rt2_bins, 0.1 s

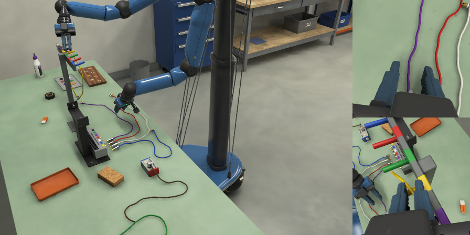R 729 19 438, 2 68 -73, 100 -2 0, 13. L 512 71 72, 27 -56 -79, -90 -44 1, 36. Base. Camera 588 1715 1056, -20 -81 -54, -97 25 -2

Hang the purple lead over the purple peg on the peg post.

0 128 128 128 128 128 128 218 128 128 128 128 128 128 158 128 128 128
